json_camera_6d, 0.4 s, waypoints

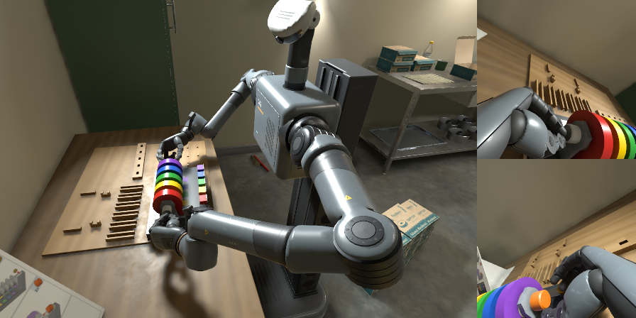R -263 1 1034, 12 79 -60, -99 12 -4, 36, tips 17 20 123, 26 73 125, 6 73 125, -13 40 67. L -204 174 788, -8 -26 96, 96 -29 0, 0, tips 16 -41 123, 24 -52 124, 6 -50 124, -13 -41 61. Base. Camera 673, 2 -83 -56
{"right": {"position": [-0.263, 0.001, 1.034], "rotation": [-0.042, -0.603, -0.796, -0.992, 0.121, -0.039], "gripper": 0.036, "thumb": [0.017, 0.020, 0.123], "index": [0.026, 0.073, 0.125], "middle": [0.006, 0.073, 0.125], "ring": [-0.013, 0.040, 0.067]}, "left": {"position": [-0.204, 0.174, 0.788], "rotation": [-0.277, -0.922, -0.270, 0.957, -0.289, 0.005], "gripper": 0.000, "thumb": [0.016, -0.041, 0.123], "index": [0.024, -0.052, 0.124], "middle": [0.006, -0.050, 0.124], "ring": [-0.013, -0.041, 0.061]}, "base": [0.000, 0.000, 0.000]}

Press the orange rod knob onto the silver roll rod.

{"right": {"position": [-0.262, 0.001, 1.036], "rotation": [-0.078, -0.587, -0.806, -0.986, 0.165, -0.025], "gripper": 0.025, "thumb": [0.017, 0.025, 0.123], "index": [0.026, 0.068, 0.125], "middle": [0.006, 0.066, 0.125], "ring": [-0.013, 0.040, 0.066]}, "left": {"position": [-0.204, 0.174, 0.789], "rotation": [-0.271, -0.924, -0.268, 0.959, -0.284, 0.007], "gripper": 0.000, "thumb": [0.017, -0.045, 0.122], "index": [0.024, -0.052, 0.123], "middle": [0.006, -0.050, 0.125], "ring": [-0.013, -0.041, 0.061]}, "base": [0.000, 0.000, 0.000]}
